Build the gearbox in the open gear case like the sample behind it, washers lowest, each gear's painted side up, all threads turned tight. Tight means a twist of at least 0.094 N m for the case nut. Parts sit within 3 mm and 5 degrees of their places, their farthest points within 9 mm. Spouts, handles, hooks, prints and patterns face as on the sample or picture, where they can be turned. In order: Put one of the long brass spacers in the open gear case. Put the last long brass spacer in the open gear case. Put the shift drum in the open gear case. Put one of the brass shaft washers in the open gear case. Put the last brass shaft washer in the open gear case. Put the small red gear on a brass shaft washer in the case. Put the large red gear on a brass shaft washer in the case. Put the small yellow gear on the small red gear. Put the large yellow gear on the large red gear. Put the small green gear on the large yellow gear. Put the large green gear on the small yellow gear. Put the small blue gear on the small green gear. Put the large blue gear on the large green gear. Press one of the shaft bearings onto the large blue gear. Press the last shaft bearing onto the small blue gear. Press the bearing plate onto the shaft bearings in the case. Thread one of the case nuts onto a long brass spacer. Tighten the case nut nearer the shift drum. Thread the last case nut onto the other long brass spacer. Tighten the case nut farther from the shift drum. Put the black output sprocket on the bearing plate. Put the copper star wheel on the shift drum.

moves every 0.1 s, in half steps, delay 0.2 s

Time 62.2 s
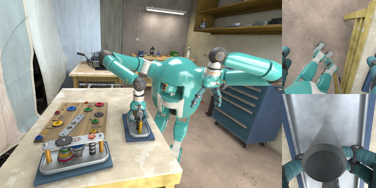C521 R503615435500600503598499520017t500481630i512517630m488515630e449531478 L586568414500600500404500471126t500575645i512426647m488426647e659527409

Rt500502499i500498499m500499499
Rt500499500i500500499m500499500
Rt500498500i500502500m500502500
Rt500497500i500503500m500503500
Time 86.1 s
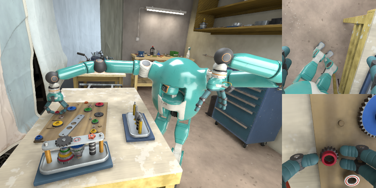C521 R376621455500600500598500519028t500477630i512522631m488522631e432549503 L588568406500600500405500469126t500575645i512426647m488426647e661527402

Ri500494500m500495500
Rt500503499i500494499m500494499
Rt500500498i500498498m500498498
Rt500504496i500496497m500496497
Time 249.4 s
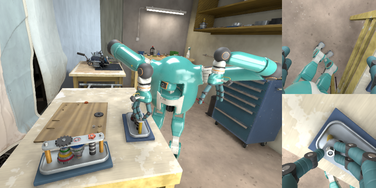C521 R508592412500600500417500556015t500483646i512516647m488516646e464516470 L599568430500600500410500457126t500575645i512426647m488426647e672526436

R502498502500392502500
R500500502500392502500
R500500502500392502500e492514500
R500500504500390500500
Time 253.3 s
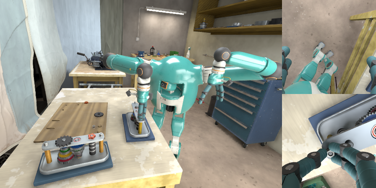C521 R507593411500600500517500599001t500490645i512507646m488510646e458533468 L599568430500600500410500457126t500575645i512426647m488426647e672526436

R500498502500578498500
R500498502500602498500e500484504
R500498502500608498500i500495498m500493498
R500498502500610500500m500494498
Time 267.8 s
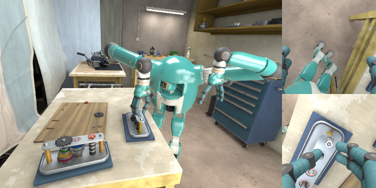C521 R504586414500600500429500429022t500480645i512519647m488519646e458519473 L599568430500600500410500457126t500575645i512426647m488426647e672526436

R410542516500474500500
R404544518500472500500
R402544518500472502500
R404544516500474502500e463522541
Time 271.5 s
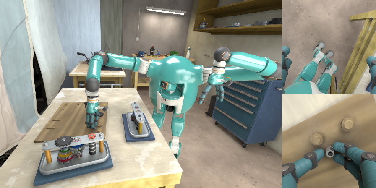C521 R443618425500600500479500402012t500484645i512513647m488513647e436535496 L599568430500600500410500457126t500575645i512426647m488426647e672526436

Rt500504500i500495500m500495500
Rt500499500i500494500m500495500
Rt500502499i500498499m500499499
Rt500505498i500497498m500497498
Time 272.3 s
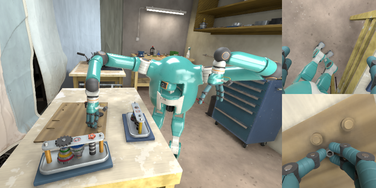C521 R443618425500600500479500402002t500489645i512508646m488508646e436535496 L599568430500600500410500457126t500575645i512426647m488426647e672526436

R516464508500470500500
R528458517500448500500
R533462523500434500500
R535468525500428500500
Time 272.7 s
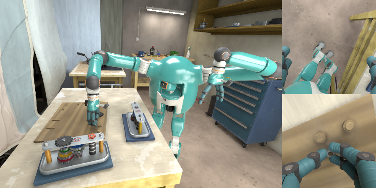C521 R445613426500600500494500400001t500489645i512508646m488507646e435533498 L599568430500600500410500457126t500575645i512426647m488426647e672526436

R537476523500426500500e498484516
R537480523502426500500
R537482525502424500500
R537484525500426500500
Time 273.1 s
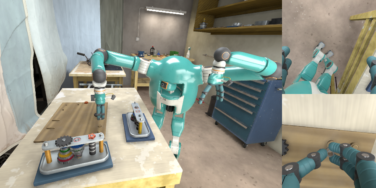C521 R453606431500600500546500411001t500489645i512508646m488507646e434530502 L599568430500600500410500457126t500575645i512426647m488426647e672526436

R537484525500426500500
R537482525500424502500
R537482523500424502500e500490508
R537484523502426500500e502488504
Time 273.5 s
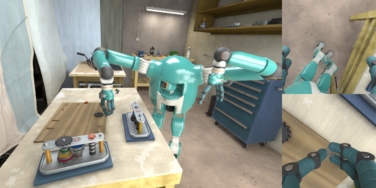C521 R461602437500600500586500448001t500489645i512508646m488507646e433529505 L599568430500600500410500457126t500575645i512426647m488426647e672526436

R537484523502426500500e502488504
R537484525500424500500
R537482525500424500500
R537482525502426500500
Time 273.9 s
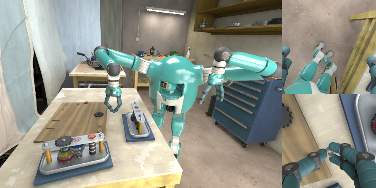C521 R470598442500600500600500509001t500489645i512508646m488507646e434527506 L599569430500600500410500457126t500575645i512426647m488426647e672526436

R537482523502426500500
R537484523500424500500
R537484525500424500500
R537482525500426500500e506488496
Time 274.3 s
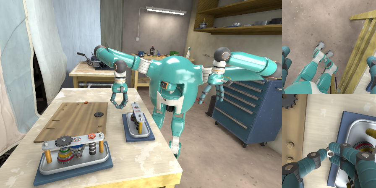C521 R477595447500600500584500554001t500489645i512508646m488507646e434526507 L599568430500600500410500457126t500575645i512426647m488426647e672526436

R537482525500426500500
R537484523500426500500
R537484525502424500500
R537484523500424500500
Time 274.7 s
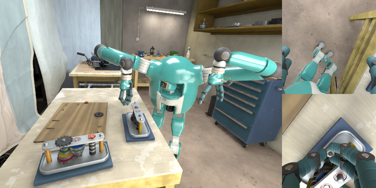C521 R485591452500600500543500591001t500489645i512508646m488507646e435525506 L599568430500600500410500457126t500575645i512426647m488426647e672526436

R537486523500426500500
R535488525500428500500e508492488
R532496521500436500500e508490488
R526502517500448500500
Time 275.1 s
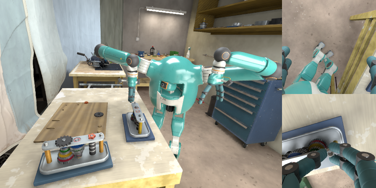C521 R494588457500600500488500599001t500489645i512508646m488507646e436524504 L599568430500600500410500457126t500575645i512426647m488426647e672526436

R516504510500470500500
R504502502500490500500
R500500500
hold
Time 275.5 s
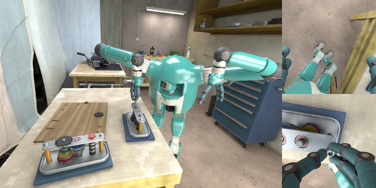C521 R498588460500600500458500591001t500489645i512508646m488507646e436523502 L599568430500600500410500457126t500575645i512426647m488426647e672526436

R500500500
R498504498
R498508498
R498510500
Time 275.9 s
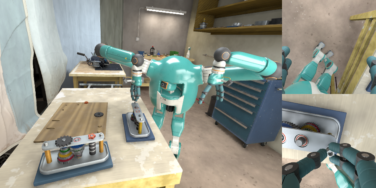C521 R498588460500600500458500591001t500489645i512508646m488507646e436523502 L599568430500600500410500457126t500575645i512426647m488426647e672526436

R498510500
R500510500
R500512500
R500512500
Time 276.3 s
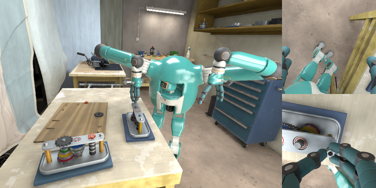C521 R498590460500600500458500591001t500489645i512507646m488507646e436524502 L599568430500600500410500457126t500575645i512426647m488426647e672526436

R500510500
R500506500
R500500500
hold
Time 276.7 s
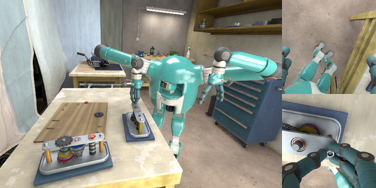C521 R498592459500600500458500591001t500489645i512507646m488507646e436525501 L599568430500600500410500457126t500575645i512426647m488426647e672526436

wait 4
R500500500500502500500
R500498500500512500500t500511495i500493497m500492496
R500498500500526500500t500512495
R498498500500558500500i500492497m500491496
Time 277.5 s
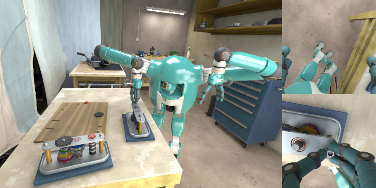C521 R498592459500600500462500592001t500489645i512507646m488507646e436525501 L599568430500600500410500457126t500575645i512426647m488426647e672526436

R498498500500588500500
R498498500500602498500e502492504
R496498500500604498500
R496498502500606500500
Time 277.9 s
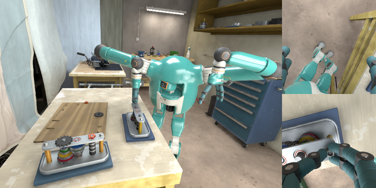C521 R497592459500600500516500599000t500489645i512506646m488507646e436524501 L599568430500600500410500457126t500575645i512426647m488426647e672526436

R498498502500606500500e502494502
R498498502500606500500
R498498502500606498500
R498498504500606498500e500492508
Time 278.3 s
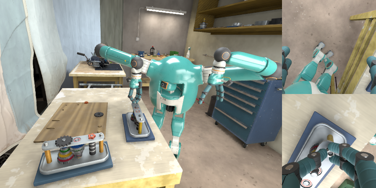C521 R497592460500600500581500559000t500490645i512506646m488507646e436523502 L599569430500600500410500457126t500575645i512426647m488426647e672526436

R498498504500606500500
R500498504500606500500
R500498504500604500500e502490504
R500498504500604500500
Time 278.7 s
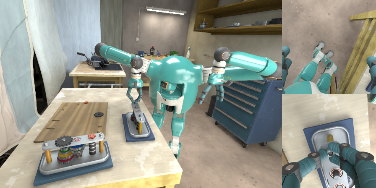C521 R497592460500600500599500485000t500490645i512507646m488507646e436522503 L599568430500600500410500457126t500575645i512426647m488426647e672526436

R500498504500606500500
R502498502500606498500
R502500502500604498500e502490502
R502500502500606498500
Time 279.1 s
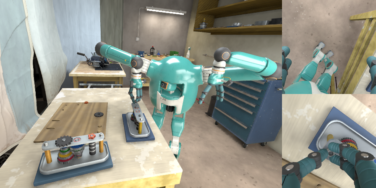C521 R497592461500600500560500420000t500490645i512507646m488508646e437521503 L599568430500600500410500457126t500575645i512426647m488426647e672526436

R502498502500606500500
R502498502500606500500
R502498500500606500500e502490500
R502500500500604498500
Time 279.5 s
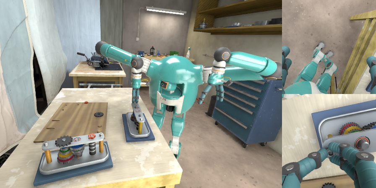C521 R498592461500600500487500401000t500490645i512507647m488508646e437520503 L599569430500600500410500457126t500575645i512426647m488426647e672526436

R502498500500604498500
R500498500500606498500e504490502
R500500500500606500500
R500500500500606500500
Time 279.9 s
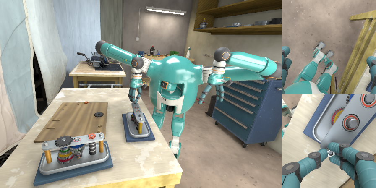C521 R498592460500600500421500438000t500490645i512507646m488507646e438518503 L599569430500600500410500457126t500575645i512426647m488426647e672526436

R500498498500606498500
R500498498500606498500e504490500
R500500500500598498500
R500500500500562500500
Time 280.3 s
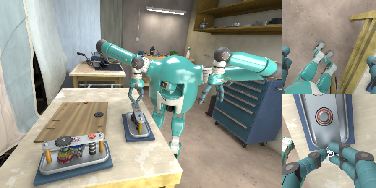C521 R498592460500600500401500511000t500490645i512507646m488507646e439516503 L599568430500600500410500457126t500575645i512426647m488426647e672526436

R500498500502522500500
hold
R500498502500500500500
hold
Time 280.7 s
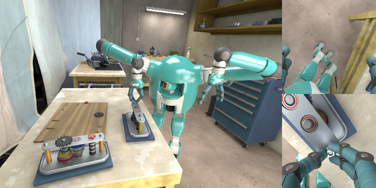C521 R498592460500600500407500538000t500490645i512507646m488507646e439516502 L599569430500600500410500457126t500575645i512426647m488426647e672526436

hold
R500500500
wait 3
Rt500510495m500492497
Rt500504498i500497499m500497499
Rt500499500i500501500m500501500
Rt500498500i500502500m500502500
Rt500497500i500503500m500503500
Rt500496500i500504500m500504500
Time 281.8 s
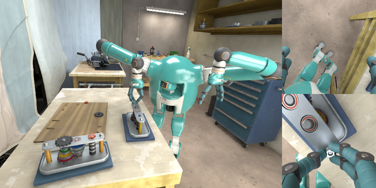C521 R498592460500600500407500538004t500487645i512508647m488509647e439516502 L599568430500600500410500457126t500575645i512426647m488426647e672526436

Rt500496500i500508500m500506500
Rt500498500i500508500m500507500
Ri500505500m500504500
Ri500501500m500501500
R500500500500498500500
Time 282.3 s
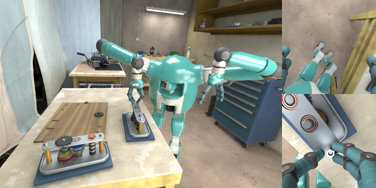C521 R498592460500600500407500538015t500484645i512516647m488515646e439516502 L599568430500600500410500457126t500575645i512426647m488426647e672526436

R500500502500464500500
R500500504500422500500
R500500504500398502500
R500500502500392502500e498504500
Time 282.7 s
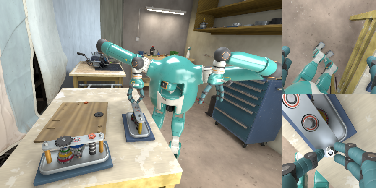C521 R498592460500600500402500520015t500484645i512516647m488516646e438517503 L599568430500600500410500457126t500575645i512426647m488426647e672526436

R500500502500390500500
R498500502500390500500
R498500502500390502500e496504502
R498500502500390502500
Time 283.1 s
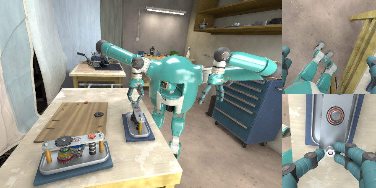C521 R498592461500600500417500444015t500484645i512516647m488516646e438519503 L599569430500600500410500457126t500575645i512426647m488426647e672526436

R498500502500390502500
R496500500500390500500
R496498500500390500500e500502504
R498500500500392502500
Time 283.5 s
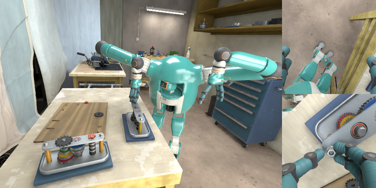C521 R498592461500600500483500401015t500484645i512516647m488516646e437520503 L599568430500600500410500457126t500575645i512426647m488426647e672526436

R498500498500390502500
R498500498500390502500
R498500498500390500500e498502502
R498500498500390500500
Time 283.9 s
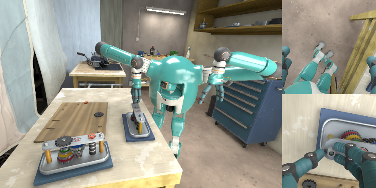C521 R497592461500600500559500419015t500484645i512516647m488516646e437521503 L599568430500600500410500457126t500575645i512426647m488426647e672526436

R498500498500392502500
R500500498500390502500
R500500496500390502500
R500500496500390502500e500502496
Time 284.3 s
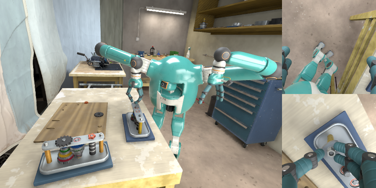C521 R497592460500600500599500487015t500484645i512516647m488516646e436523503 L599568430500600500410500457126t500575645i512426647m488426647e672526436

R502500498500390502500
R502500498500390500500
R502502498500392500500e500504498
R502500498500392502500
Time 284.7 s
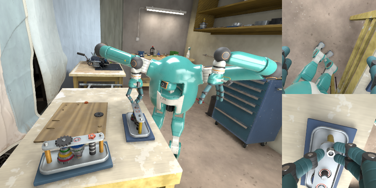C521 R497592460500600500571500570015t500484645i512516647m488516646e436524502 L599568430500600500410500457126t500575645i512426647m488426647e672526436

R502498500500390502500
R502500500500394502500
R502500500500428500500
R502500500500468500500
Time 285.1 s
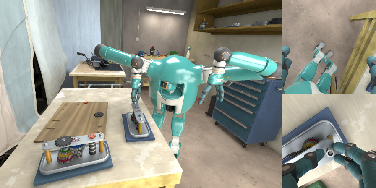C521 R497592460500600500509500600015t500484645i512516647m488516646e436525501 L599568430500600500410500457126t500575645i512426647m488426647e672526436

hold
R500500500
Rt500502500i500498500m500498500
Rt500504500i500495500m500495500
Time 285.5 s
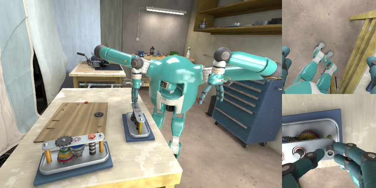C521 R498592459500600500486500599015t500484645i512516647m488516646e436526501 L599568430500600500410500457126t500575645i512426647m488426647e672526436

Rt500504500
Rt500504500i500495500m500495500
Rt500505500i500495500m500495500
Rt500499500i500495500m500495500
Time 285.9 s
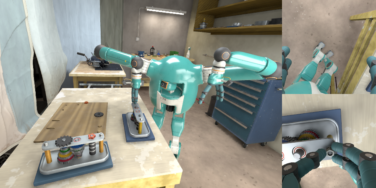C521 R498592459500600500486500599006t500487645i512511647m488511647e436526501 L599568430500600500410500457126t500575645i512426647m488426647e672526436

Ri500495500m500500499
Rt500504499i500499499m500498499
Rt500510497i500497498m500495498
Rt500512495i500495497m500493497
R500500500500504500500m500493497
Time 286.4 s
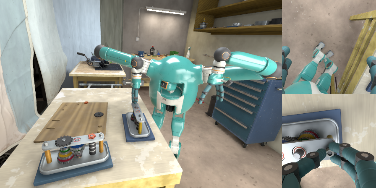C521 R498592459500600500486500599003t500489646i512508647m488509647e436526501 L599568430500600500410500457126t500575645i512426647m488426647e672526436

R498500500500536500500t500509496m500493497e502492502
R498500500500578500500i500494498
R498500502500602498500
R498500502500610498500t500509496m500492497e500492506
